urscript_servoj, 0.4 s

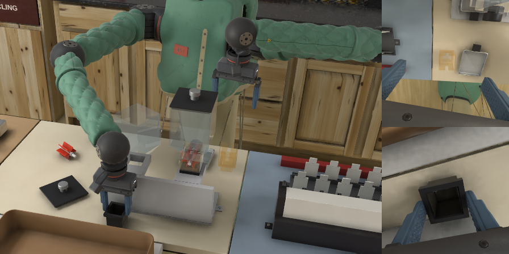R joints 96 6 -101 57 -79 84 -137, 966 98 55, 0 0 -100, 12 -99 -1, 57. L joints 126 61 -105 114 112 -98 53, 649 330 302, 0 0 -100, 0 -100 0, 110. Torso joints 494. Camera 1925 663 1012, -80 -29 -53, -36 93 4
servoj([1.6763, 0.1087, -1.7645, 1.0025, -1.3830, 1.4650, -2.3888]) # right
rq_move(122) # right
servoj([2.1990, 1.0625, -1.8252, 1.9974, 1.9588, -1.7166, 0.9254]) # left
rq_move(0) # left
set_torso([0.494])

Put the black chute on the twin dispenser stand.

servoj([1.7036, 0.1043, -1.7496, 0.9897, -1.3699, 1.4977, -2.3960]) # right
rq_move(140) # right
servoj([2.1996, 1.0631, -1.8250, 1.9985, 1.9589, -1.7168, 0.9259]) # left
